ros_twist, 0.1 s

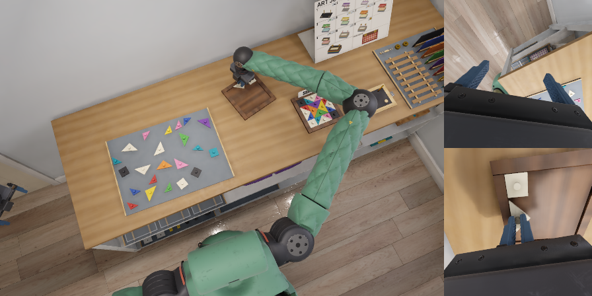R 811 -377 837, 0 0 -100, -93 -36 0, 11. L 558 632 1044, 0 0 -100, 74 -67 0, 110. Camera 102 7 2222, 30 -12 -95, -38 -92 -1

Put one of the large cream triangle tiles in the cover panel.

right_twist: {linear: {x: 0.010, y: -0.007, z: -0.027}, angular: {x: 0.00, y: 0.00, z: 0.00}}
right_gripper: {position: 0.000}
left_twist: {linear: {x: 0.001, y: -0.001, z: 0.000}, angular: {x: 0.00, y: 0.00, z: 0.00}}
left_gripper: {position: 0.110}
